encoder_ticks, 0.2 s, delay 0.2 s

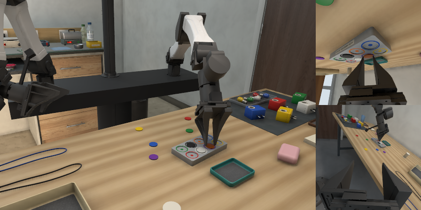R joints -42 21 145 43 17 43, 293 -280 915, 54 80 -26, 84 -48 26, 75. L joints 24 61 52 25 90 0, 634 47 830, 60 -27 -76, 41 91 0, 23. Camera 1075 -390 1168, -80 48 -36, 50 87 4
1565,2291,3695,2543,2243,2542,75,2318,2747,2641,2338,3067,2046,23

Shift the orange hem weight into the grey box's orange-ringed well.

1565,2291,3695,2543,2243,2542,75,2321,2756,2617,2361,3070,2059,23
